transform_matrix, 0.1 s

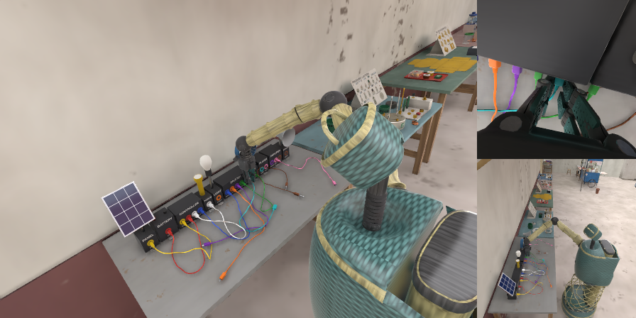R 826 -249 58, -3 -1 -100, 0 -100 1, 17. Base. Camera -154 532 976, 68 -51 -52, -66 -74 -14
matrix: 1.000 0.001 -0.028 0.826 0.000 -1.000 -0.007 -0.249 -0.028 0.007 -1.000 0.058; gripper: 0.017
base: 0.000 0.000 0.000

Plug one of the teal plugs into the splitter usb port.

matrix: 1.000 -0.001 -0.016 0.827 -0.001 -1.000 -0.005 -0.248 -0.016 0.005 -1.000 0.058; gripper: 0.000
